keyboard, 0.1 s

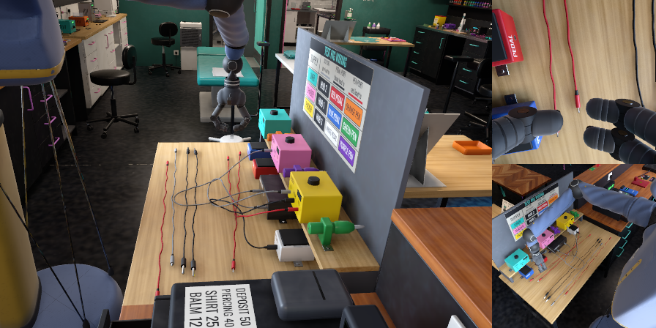R -38 553 1484, -1 100 0, -99 -1 13, 20, tips 0 -22 158, 15 21 160, -15 21 160. Base. Camera 1501, 2 43 90, 100 -5 0

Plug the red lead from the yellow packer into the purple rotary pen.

> a3 f17 w8 q1
